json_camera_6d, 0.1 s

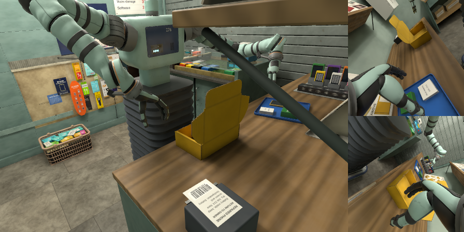R -63 16 693, 25 95 17, 77 -30 56, 61, tips 13 2 105, 18 76 105, 3 76 105. L 463 -149 983, 9 90 42, 34 -42 84, 79, tips 13 7 104, 18 -86 105, 4 -85 105. Base. Camera 1311, -6 -90 -43
{"right": {"position": [-0.063, 0.016, 0.693], "rotation": [-0.586, 0.006, 0.810, 0.771, -0.303, 0.560], "gripper": 0.061, "thumb": [0.013, 0.002, 0.105], "index": [0.018, 0.076, 0.105], "middle": [0.003, 0.076, 0.105]}, "left": {"position": [0.463, -0.149, 0.983], "rotation": [-0.937, -0.069, 0.344, 0.340, -0.422, 0.840], "gripper": 0.079, "thumb": [0.013, 0.007, 0.104], "index": [0.018, -0.086, 0.105], "middle": [0.004, -0.085, 0.105]}, "base": [0.000, 0.000, 0.000]}

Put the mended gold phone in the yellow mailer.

{"right": {"position": [-0.062, 0.015, 0.694], "rotation": [-0.586, 0.005, 0.810, 0.771, -0.302, 0.560], "gripper": 0.061, "thumb": [0.013, 0.002, 0.105], "index": [0.018, 0.076, 0.105], "middle": [0.003, 0.076, 0.105]}, "left": {"position": [0.512, -0.149, 0.998], "rotation": [-0.896, -0.138, 0.423, 0.441, -0.405, 0.801], "gripper": 0.079, "thumb": [0.013, 0.007, 0.104], "index": [0.018, -0.086, 0.105], "middle": [0.004, -0.086, 0.105]}, "base": [0.000, 0.000, 0.000]}
